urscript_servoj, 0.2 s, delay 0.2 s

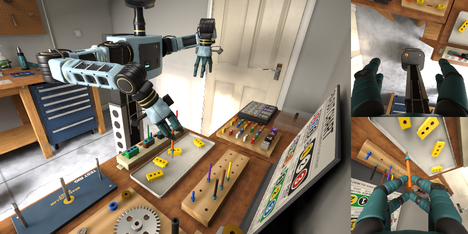R joints 84 89 -84 98 -71 61 53, 506 -412 174, 44 36 -82, -65 76 -1, 2, tips 19 -9 130, 19 9 132, -19 5 125, -19 -5 126. L joints 103 31 -81 106 -75 102 -13, 407 68 262, 0 0 -100, 0 -100 0, 112, tips 19 66 131, 19 -66 131, -19 -66 131, -19 66 131. Torso joints 748. Base. Camera 738 -850 482, -42 78 -46, 88 48 2
servoj([1.4604, 1.5568, -1.4586, 1.7148, -1.2357, 1.0569, 0.9314]) # right
rq_move(251) # right
set_thumb([0.019, -0.009, 0.130]) # right
set_index([0.019, 0.009, 0.132]) # right
set_middle([-0.019, 0.005, 0.125]) # right
set_ring([-0.019, -0.005, 0.126]) # right
servoj([1.7910, 0.5385, -1.4170, 1.8450, -1.3113, 1.7725, -0.2237]) # left
rq_move(0) # left
set_thumb([0.019, 0.066, 0.131]) # left
set_index([0.019, -0.066, 0.131]) # left
set_middle([-0.019, -0.066, 0.131]) # left
set_ring([-0.019, 0.066, 0.131]) # left
set_torso([0.748])
set_base([0.000, 0.000, 0.0000])

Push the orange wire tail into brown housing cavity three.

servoj([1.4625, 1.7454, -1.4683, 1.9054, -0.9776, 1.3340, 0.3331]) # right
rq_move(255) # right
set_thumb([0.019, -0.002, 0.128]) # right
set_index([0.019, -0.002, 0.127]) # right
set_middle([-0.019, -0.012, 0.114]) # right
set_ring([-0.019, 0.011, 0.115]) # right
servoj([1.7904, 0.5383, -1.4160, 1.8454, -1.3126, 1.7733, -0.2232]) # left
set_base([0.000, 0.000, -0.0002])
